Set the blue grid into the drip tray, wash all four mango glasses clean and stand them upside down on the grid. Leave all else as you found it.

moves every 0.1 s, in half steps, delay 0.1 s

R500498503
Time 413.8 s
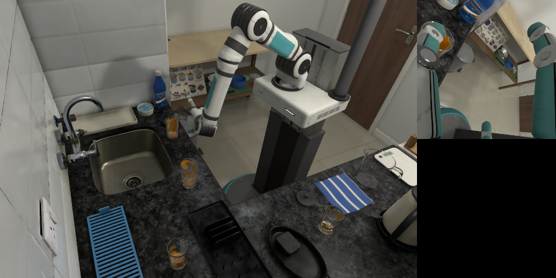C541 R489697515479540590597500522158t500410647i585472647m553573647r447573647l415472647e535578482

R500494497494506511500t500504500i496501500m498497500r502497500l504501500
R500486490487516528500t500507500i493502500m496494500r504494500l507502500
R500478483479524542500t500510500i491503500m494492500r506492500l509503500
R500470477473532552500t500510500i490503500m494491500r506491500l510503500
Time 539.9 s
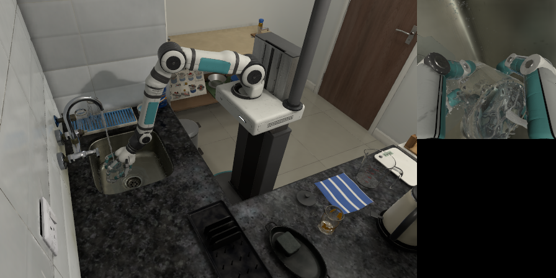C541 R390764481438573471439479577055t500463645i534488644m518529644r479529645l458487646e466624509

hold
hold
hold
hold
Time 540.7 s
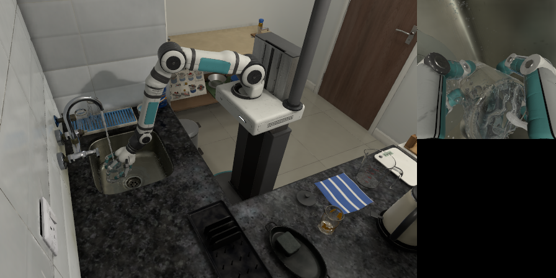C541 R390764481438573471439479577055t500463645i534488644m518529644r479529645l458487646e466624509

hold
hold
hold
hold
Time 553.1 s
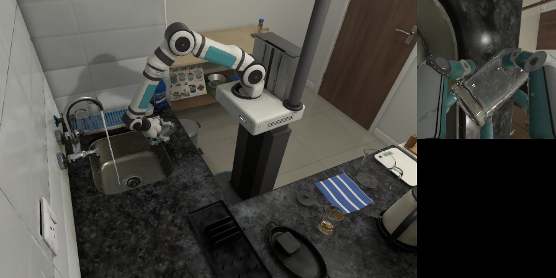C541 R449735524542572556589478460067t500464647i545485647m529541647r478531647l451484647e475604506

Rt500514493i471509490m482475491r513482490l530509491
Rt500526487i459514481m475465481r521471480l543514481
Rt500525487i458515478m475463479r520472480
Ri460518479m478463480r519472481l537512483
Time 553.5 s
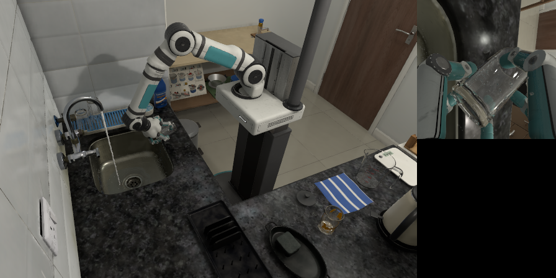C541 R449735525542571556589478460060t500465645i541483646m523539646r481529645l459487646e475604506

R502504501i463520480m482462481l535511483
Ri464521481m484462481r518471481
Ri465522481m485461481
hold
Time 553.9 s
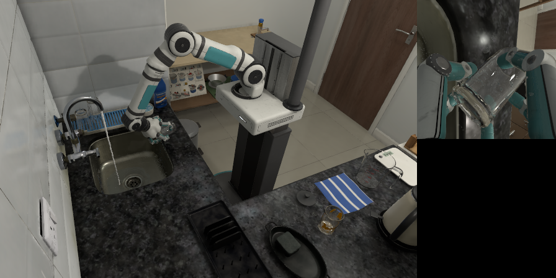C541 R448734524543570557589478459059t500466645i540482645m521539645r481529645l459487646e475605506

Ri465524480m486460481r517471481
hold
Ri465525481m487459481
Ri465526480m488459481r516470482l534510484
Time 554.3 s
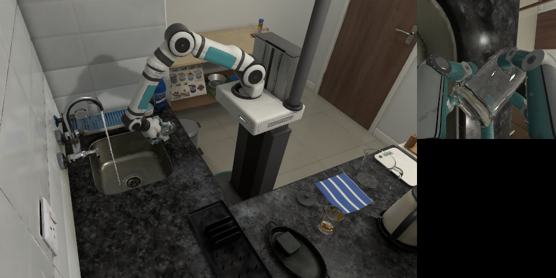C541 R448734524543570557589478459059t500466645i540482645m521539645r481529645l460487646e475605506

hold
R500488500491498506500i466527479m489458480
R500460497484498511500
R491438496481502518500i467528479m489458480r515469481l530509485
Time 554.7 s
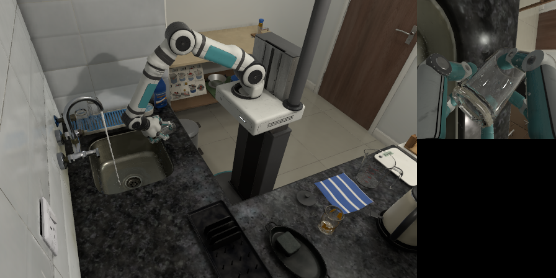C541 R448732524542572555589479460058t500466644i539483645m522536645r481529645l463489645e475604506

R481426498482508527500t500523489i469526481m489462481r514468481l527508487
R461430509487520538500i471523482m488465482l525507489
R440442523494534548500
R426460532501544553500
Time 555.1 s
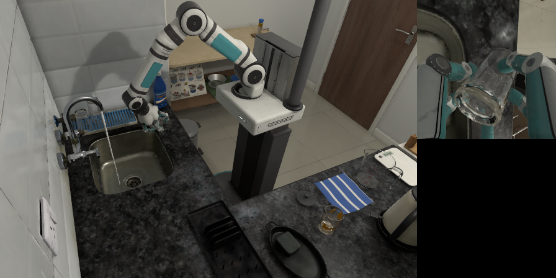C541 R441718524528586543588496452056t500466644i537487645m523533645r481529645l465489644e485587512

R421472536502550554500
R421480536501552553500
R421484539499552552500i471524481r514468480
R419488539497552550500
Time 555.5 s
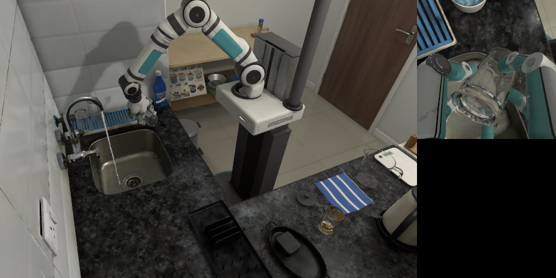C541 R423713532507593537559526424056t500466644i537487645m523533645r481529645l465489644e489582519

R419490539496554549500m489464481r514467480
R419492539491554548500
R417492541489554549500
R419492539485552546500
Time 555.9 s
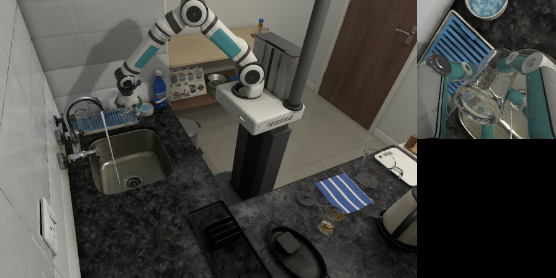C541 R404712540487593534511535407056t500466644i537487645m522533645r481529645l465489644e487583524

R421492539483550547500i471525481
R429494535482546541500
R444496528483536532500
R464496518489522522500
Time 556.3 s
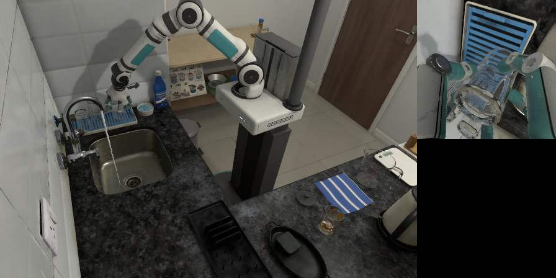C541 R387711548469590530467519408056t500466644i537487645m522533645r481529645l465489644e484587529

R487496508496510509500
R500496500500502503500i471526481m490463481r513467480l524507490
hold
hold
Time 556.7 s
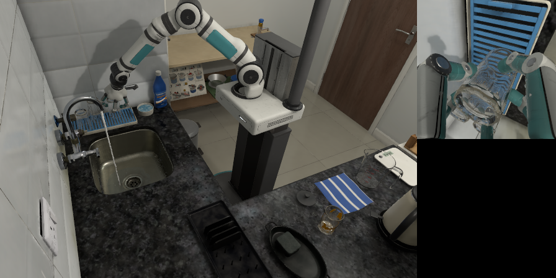C541 R383711550465589529460514410056t500466644i537487645m522533645r481529645l465489644e482588531

hold
hold
hold
hold
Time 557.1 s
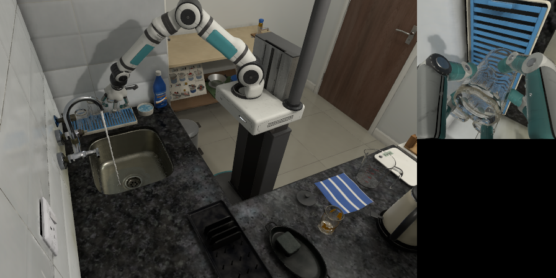C541 R383710550465589529460514409056t500466645i537487645m522533645r480528645l465489644e482588530

R489510494499500502500
R477522490499500504500
R476528489499500504500i471527480m490462480r513466480
R482526491
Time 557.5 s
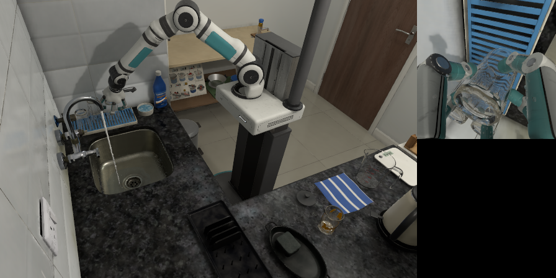C541 R380714548464589529460513409056t500466645i537487645m522533645r480528645l465489644e480591530

R494522495499498502500r512466480l523508491
R500518497
R503514500
R502512501
